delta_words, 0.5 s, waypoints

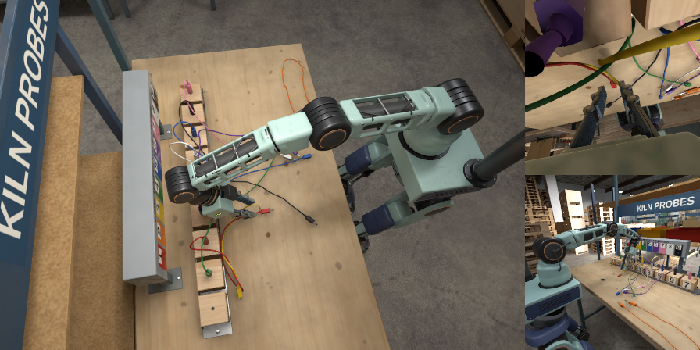R -4 941 320, 55 83 9, -17 0 99, 30. Base. Camera 1008, 4 91 41, 100 -4 0

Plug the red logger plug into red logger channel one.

R right 9 down 4 ccw 1 close 3 B500500500
